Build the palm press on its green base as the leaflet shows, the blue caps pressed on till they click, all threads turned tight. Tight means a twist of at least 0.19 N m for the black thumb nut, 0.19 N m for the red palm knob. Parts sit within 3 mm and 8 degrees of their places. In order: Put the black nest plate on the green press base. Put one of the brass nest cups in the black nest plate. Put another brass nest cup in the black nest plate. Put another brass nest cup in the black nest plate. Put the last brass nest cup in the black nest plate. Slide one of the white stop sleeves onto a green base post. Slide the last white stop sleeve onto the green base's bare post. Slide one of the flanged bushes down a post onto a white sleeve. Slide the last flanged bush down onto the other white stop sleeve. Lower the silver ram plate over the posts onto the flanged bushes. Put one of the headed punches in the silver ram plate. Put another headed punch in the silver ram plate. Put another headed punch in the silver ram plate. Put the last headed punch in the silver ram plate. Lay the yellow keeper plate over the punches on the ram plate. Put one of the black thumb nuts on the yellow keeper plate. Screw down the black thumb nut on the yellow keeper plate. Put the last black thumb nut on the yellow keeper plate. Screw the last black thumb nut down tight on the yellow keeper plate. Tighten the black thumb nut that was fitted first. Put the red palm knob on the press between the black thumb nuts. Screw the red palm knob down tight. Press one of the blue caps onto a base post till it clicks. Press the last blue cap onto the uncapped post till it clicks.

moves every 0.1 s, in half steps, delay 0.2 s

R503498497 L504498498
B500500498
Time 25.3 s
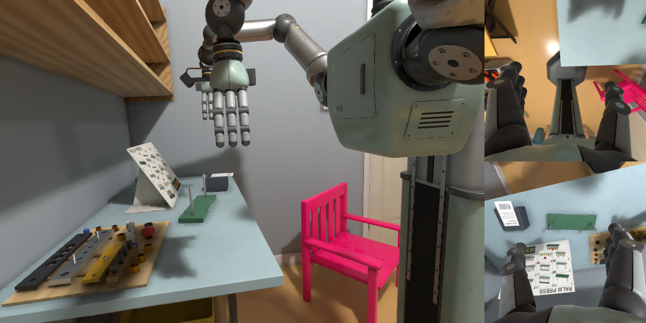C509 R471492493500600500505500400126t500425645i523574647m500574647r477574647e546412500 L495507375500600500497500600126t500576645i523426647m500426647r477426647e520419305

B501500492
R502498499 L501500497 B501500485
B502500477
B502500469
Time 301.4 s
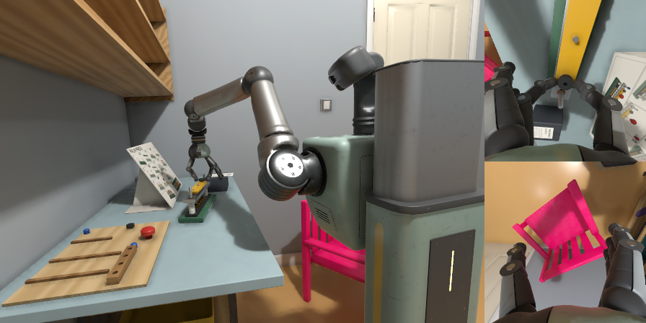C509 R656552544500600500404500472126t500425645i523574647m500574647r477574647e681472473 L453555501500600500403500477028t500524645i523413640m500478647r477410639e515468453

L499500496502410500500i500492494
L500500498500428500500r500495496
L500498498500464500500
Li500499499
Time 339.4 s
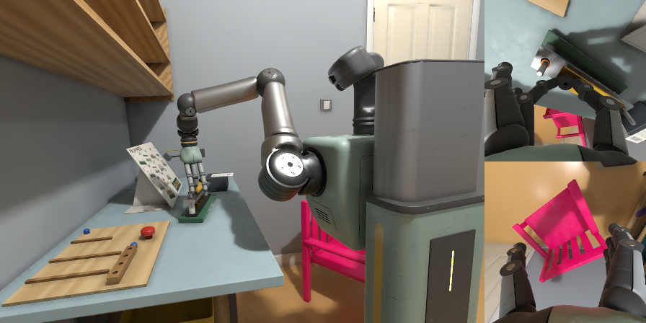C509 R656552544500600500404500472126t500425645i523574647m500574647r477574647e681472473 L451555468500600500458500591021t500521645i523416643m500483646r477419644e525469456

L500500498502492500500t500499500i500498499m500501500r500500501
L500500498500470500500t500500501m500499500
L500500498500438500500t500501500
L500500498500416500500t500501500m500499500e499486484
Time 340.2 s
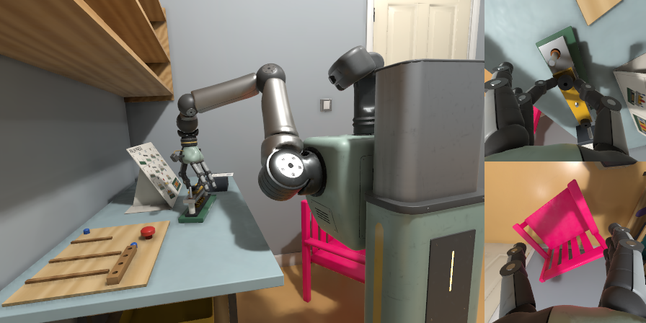C509 R656551544500600500404500472126t500425645i523574647m500574647r477574647e681472473 L451555468500600500407500536025t500523645i523415642m500480646r477419644e525466452

L500500498500410500500i500490493m500499500r500488493
L500498498502410500500i500487491r500484490
L500498498500408500500i500488491m500499500r500487491
L500498498500408500500i500491494r500490492
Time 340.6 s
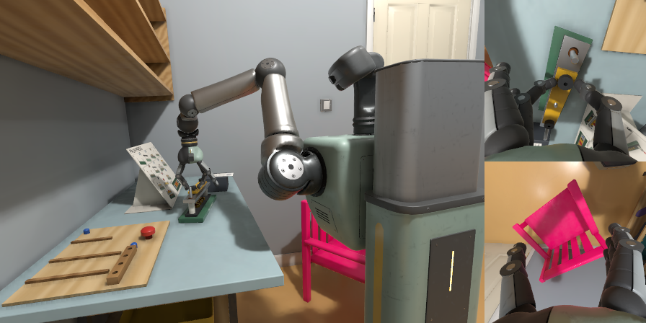C509 R656552544500600500404500472126t500425645i523574647m500574647r477574647e681472473 L451555469500600500405500469027t500523645i523408637m500479646r477410639e524463448

L498500498500408500500i500494495r500493494
L500500498500430500500i500496497r500494495
L500498498500466500500i500498498
hold
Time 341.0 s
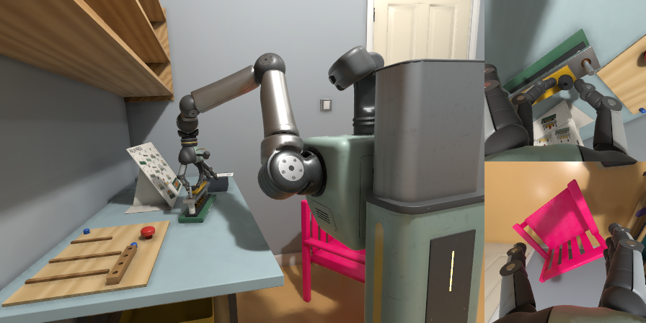C509 R656551544500600500404500472126t500425645i523574647m500574647r477574647e681472473 L451555469500600500443500418028t500523645i523399630m500478646r477399631e523460444

hold
L500500498
Lt500496500m500503500
L500500498502502500500t500496499m500505499
L500498498502506500500t500490497i500503503m500514496r500504503
L500498498500508500500t500484494i500506505m500522491r500506505
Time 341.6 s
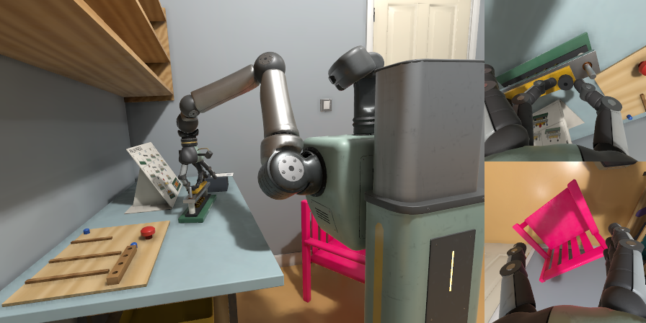C509 R656552544500600500404500472126t500425645i523574647m500574647r477574647e681472473 L451555469500600500446500416026t500523645i523398629m500479646r477398629e523460444

L500498498500532500500t500489496i500506505m500514495r500506505e499502504
L500498498500572500500i500506505m500514495r500506505
L500498498500600500500t500491497i500506505m500512496r500506505
L500498498500610502500i500507505m500511496r500507505
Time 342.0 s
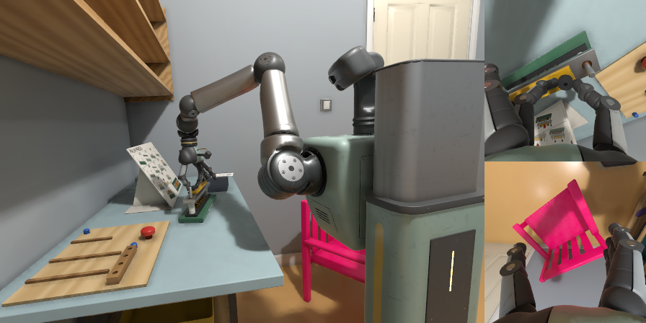C509 R656551544500600500404500472126t500425645i523574647m500574647r477574647e681472473 L451555468500600500430500428020t500520645i523403634m500482646r477403634e523461445

L500498498500610502500i500507505r500507504e505516523
L500498498500610500500t500492498i500507504r500507504
L499498496500610500500i500507504m500510497r500507504
L499498496500610500500t500493498r500507504
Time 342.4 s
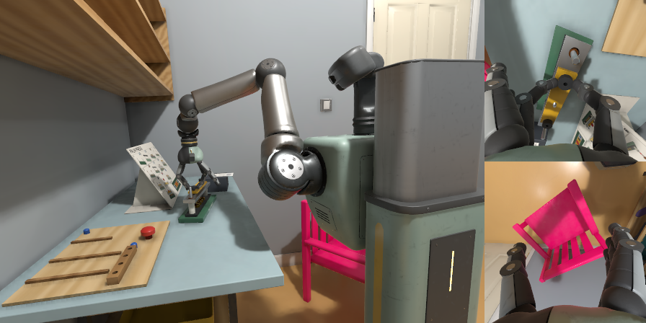C509 R656552544500600500404500472126t500425645i523574647m500574647r477574647e681472473 L451555468500600500400500502020t500520645i523410639m500482646r477411640e524465450

L500498498500610500500i500506503m500509497r500507504e500518520
L499498496500608500500t500494498i500505503m500508497
L499498496500586502500t500495498i500504502
L500498498500540500500m500507498
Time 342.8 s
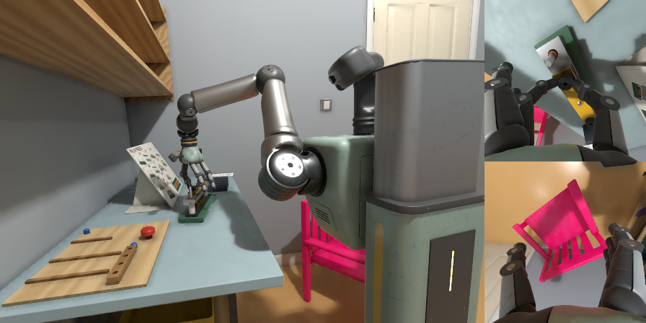C509 R656552544500600500404500472126t500425645i523574647m500574647r477574647e681472473 L451555468500600500434500575021t500520645i523417643m500482646r477419644e525469455

Li500499499m500506498r500498499
hold
Lm500507498r500497498
L500498498500498500500t500498499m500503499r500499500
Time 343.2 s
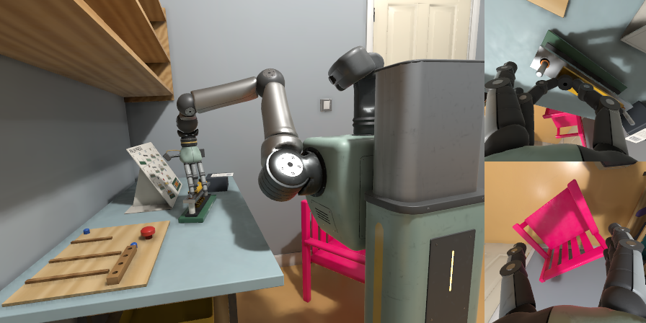C509 R656551544500600500404500472126t500425645i523574647m500574647r477574647e681472473 L451555468500600500457500590021t500520645i523420644m500482646r477420644e525470456

L502500498500494500500t500500501i500501501m500501500r500502501
L502500498500472500500t500501500m500499500
L502498498500438500500r500502501e501486485
L500500498500414500500t500501500m500499500
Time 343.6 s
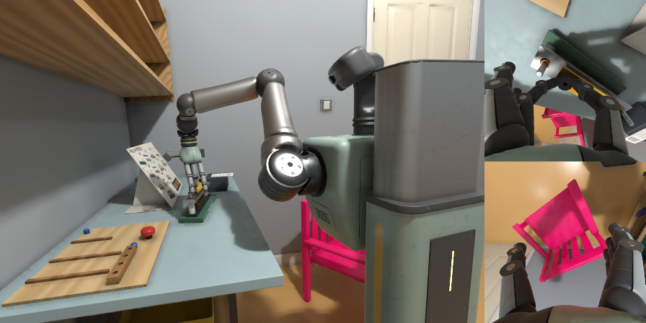C509 R656551544500600500404500472126t500425645i523574647m500574647r477574647e681472473 L451555468500600500453500588022t500521645i523418643m500481646r477419644e525469456

L500500498500410500500i500501500m500499500
L500500498502408500500t500501500
L500500498500408500500
L500500498500406500500i500490494m500499500r500490494e495484478
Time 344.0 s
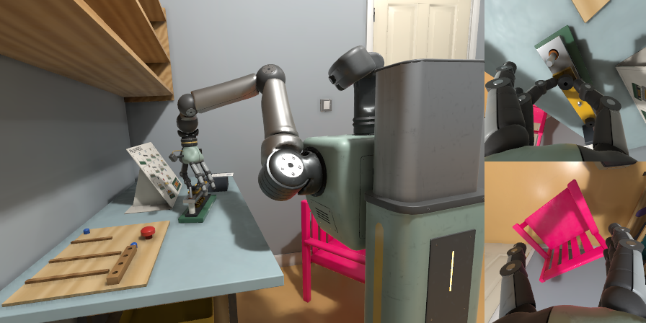C509 R656552544500600500404500472126t500425645i523574647m500574647r477574647e681472473 L451555468500600500411500545025t500522645i523420644m500480646r477420645e525466452

L500498498500408500500
L500498498500408500500i500490494r500490494
L500500498500410500500i500491495r500490494
L500500500500408500500i500491494m500499500r500490493
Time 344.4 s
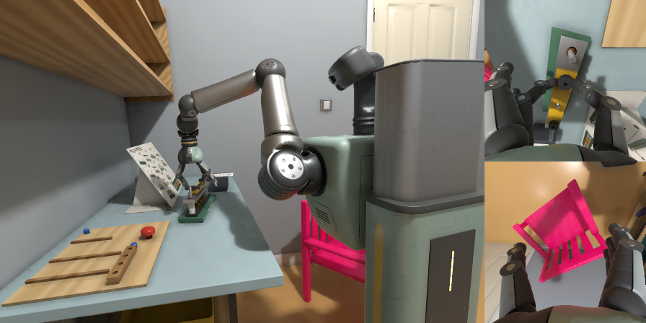C509 R656551544500600500404500472126t500425645i523574647m500574647r477574647e681472473 L451555468500600500403500476026t500523645i523413640m500479646r477412640e524463448

L498500498500410500500i500491493r500491493
L498498498500430500500i500494495r500494495
L500498498502466500500
Li500497498r500497498
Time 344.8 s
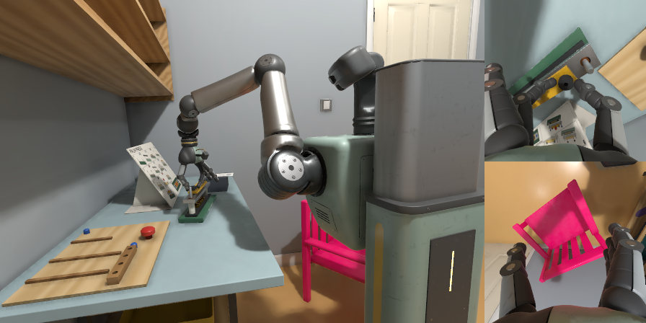C509 R656552544500600500404500472126t500425645i523574647m500574647r477574647e681472473 L451555469500600500439500421027t500523645i523403633m500478647r477402633e523461444

L500500498500500500500i500498498r500498498
hold
L500498498t500497500i500499499m500503500r500499499
L500498498500502500500t500496499i500498498m500505499r500498498
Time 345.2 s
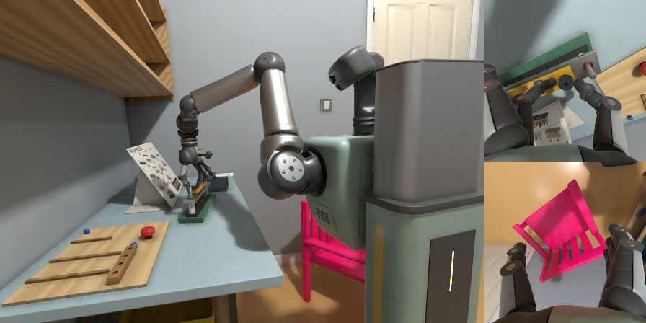C509 R656552544500600500404500472126t500425645i523574647m500574647r477574647e681472473 L451555469500600500446500416028t500523645i523399630m500478647r477399631e523460444

L500498498500506500500t500490497i500499499m500513496r500499499
L500498498500508500500t500499500i500497497m500502500r500497497
L500498498500532500500t500496499i500498498m500504499r500497498e500502502
L500498498500572500500t500493497i500500499m500509497r500501500
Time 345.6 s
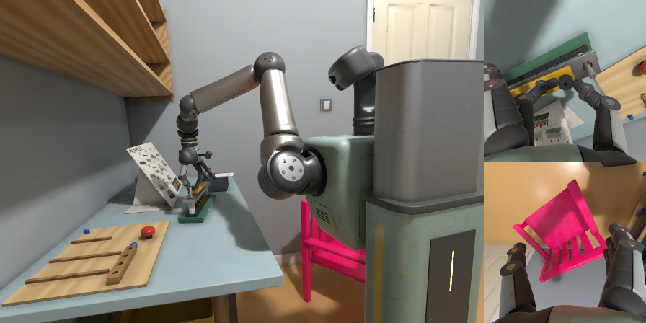C509 R656551544500600500404500472126t500425645i523574647m500574647r477574647e681472473 L451555469500600500443500418020t500521645i523401633m500482646r477401633e523460444

L500498498500600500500t500492497i500504503r500505504
L500500498500610500500i500506504r500506505
L502498498500610500500t500494498i500504503r500506505
L501498496500610500500i500502501m500508497r500507505e503514522
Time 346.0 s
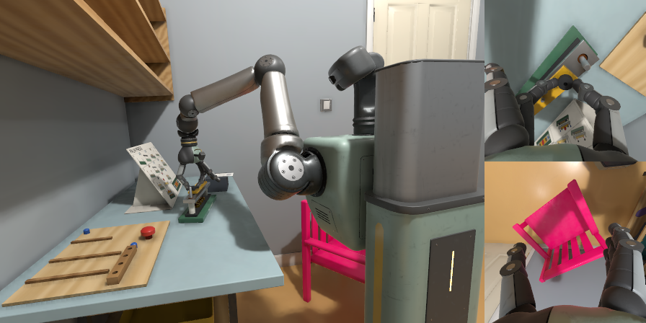C509 R656551544500600500404500472126t500425645i523574647m500574647r477574647e681472473 L451555469500600500408500461020t500520645i523406637m500482646r477403634e524463448

L499498496500612500500
L499498496500610500500i500499499
L499498496500608500500r500504502
L500498498500610500500e500516518
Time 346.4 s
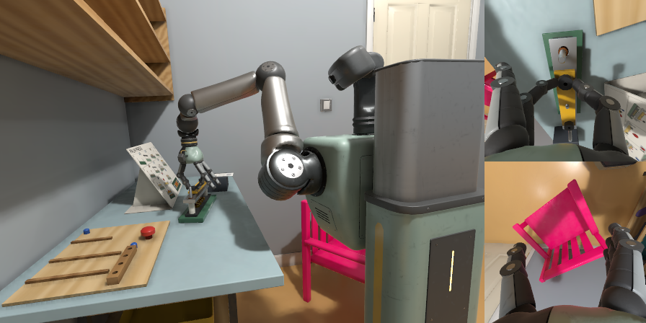C509 R656551544500600500404500472126t500425645i523574647m500574647r477574647e681472473 L451555468500600500409500542020t500520645i523414642m500482646r477410639e525467453

L500498498502584500500t500493498i500497498m500509497r500504502
L499498496502540500500r500505503
L499498496500510500500r500506503
hold
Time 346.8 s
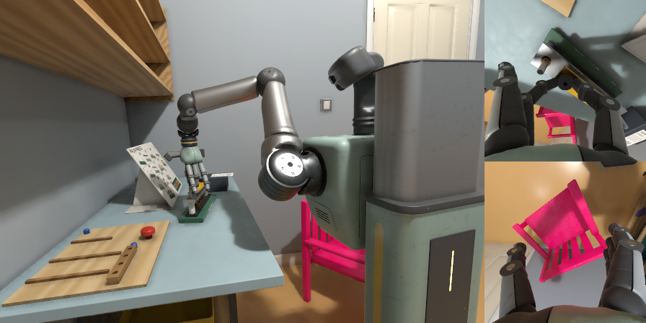C509 R656552544500600500404500472126t500425645i523574647m500574647r477574647e681472473 L451555468500600500456500590020t500520645i523415642m500482646r477414641e525469456

hold
L500498498500494500500t500497499i500498499m500504499r500499500
L500498498500484500500t500501500i500499500m500501500r500497499
L500498498500456500500m500499500r500498499
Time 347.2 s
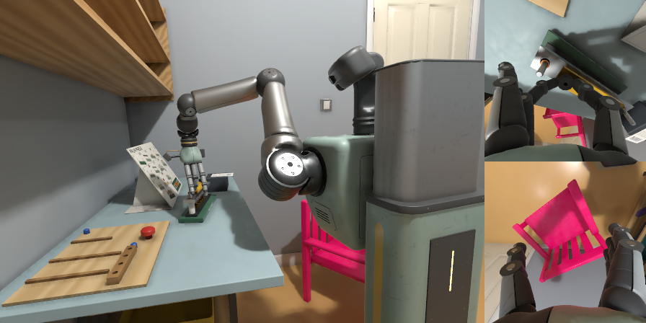C509 R656552544500600500404500472126t500425645i523574647m500574647r477574647e681472473 L451555468500600500457500590020t500520645i523415643m500483646r477420644e525469456

L500498498500424500500t500501500
L500500498502412500500t500501500i500501500m500499500
L500500498500408500500t500502500i500500501m500499500r500498499e498484480
L502500500500408500500i500498499m500499500r500497498
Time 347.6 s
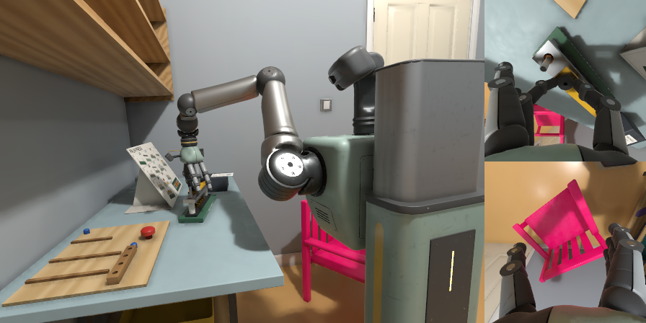C509 R656552544500600500404500472126t500425645i523574647m500574647r477574647e681472473 L451555468500600500425500566023t500522645i523415642m500481646r477418643e525468454

L500500498500410500500
L500500498500408500500i500493495m500499500r500492495
L500500500500408500500m500499500r500488492
L500498498500408500500i500488491m500499500r500488492
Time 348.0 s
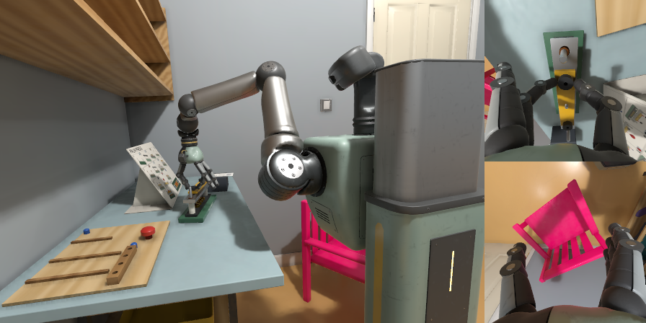C509 R656552544500600500404500472126t500425645i523574647m500574647r477574647e681472473 L451555468500600500400500502026t500523645i523413641m500480646r477415642e524464450

L500498498500408500500i500491493m500499500r500489492e493484475
L500500498502408500500r500492494
L500500498502414500500
L498498498500448500500i500496496
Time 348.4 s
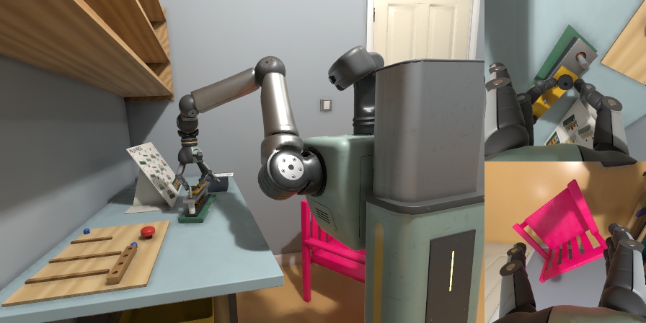C509 R656552544500600500404500472126t500425645i523574647m500574647r477574647e681472473 L451555469500600500422500437027t500523645i523405636m500479646r477401633e523461445

L498498498500482500500i500496497r500499499
Li500495496
hold
Lt500498500i500494494m500501500
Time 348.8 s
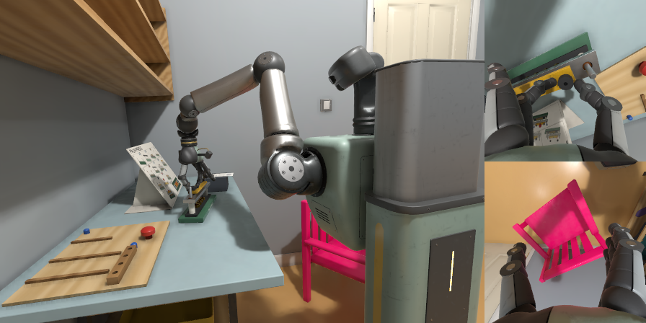C509 R656552544500600500404500472126t500425645i523574647m500574647r477574647e681472473 L451555469500600500446500416027t500523645i523405635m500478646r477398630e523460443

L502500498500502500500t500499500
L502500498500504500500t500493498i500497497m500509497r500500499
L500500498500508500500t500487495i500501500m500520492r500502502
L500498498500516500500t500481493i500503502m500527488r500505504
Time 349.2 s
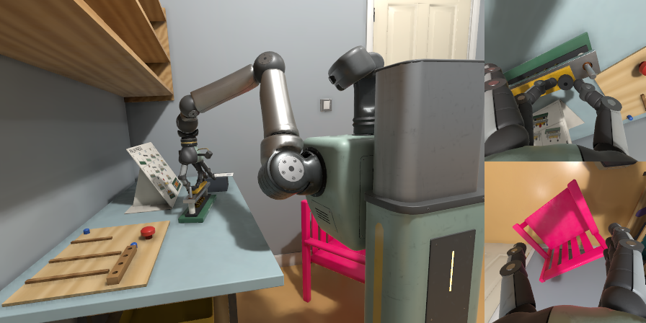C509 R656551544500600500404500472126t500425645i523574647m500574647r477574647e681472473 L451555469500600500445500417024t500522645i523402633m500480646r477399631e523460443

L500498498500552500500t500485494i500505504m500521491r500506505
L500498498500590500500i500504503m500521492r500507505
L500498498500606502500t500486495m500520492r500507505
L500498498500608502500t500487495i500502501m500519493e505514522
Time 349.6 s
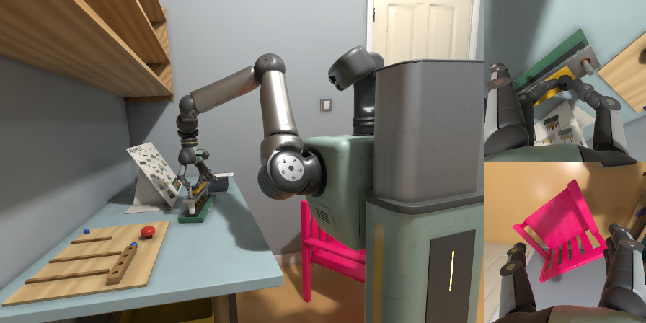C509 R656551544500600500404500472126t500425645i523574647m500574647r477574647e681472473 L451555468500600500417500444020t500520644i523409638m500483645r477406636e524462447

L500498498500608500500m500518493r500505503
L500498498500612500500t500488496i500502501m500517494r500504503
L500498498500610500500i500504502r500504502
L500498498500612500500t500489496i500505503m500516494r500503502
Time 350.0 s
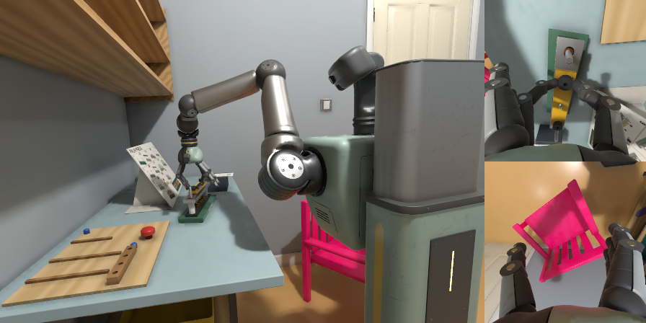C509 R656551544500600500404500472126t500425645i523574647m500574647r477574647e681472473 L451555468500600500405500532020t500520644i523411640m500482646r477412641e525465451

L499498496500612500500i500505503r500501500e500516518
L499498496500602500500t500490496i500505502m500515494r500502501
L499498496500564500500t500490497
L500498498500522500500i500502501m500514495r500503501
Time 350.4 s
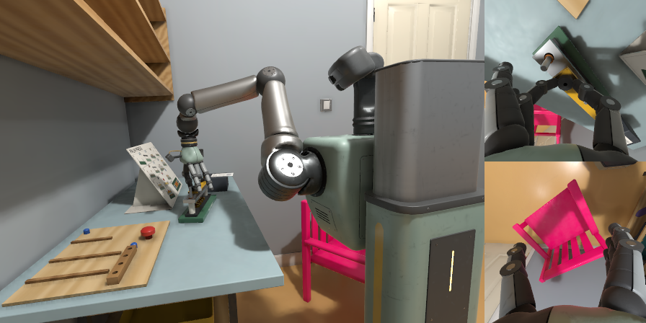C509 R656552544500600500404500472126t500425645i523574647m500574647r477574647e681472473 L451555468500600500449500586020t500520644i523417643m500482646r477415642e525469456

Li500504502
Lt500490497r500503501
Lt500493498i500502501m500511497r500502501
L500498498500496500500t500498499i500499499m500504499r500499500
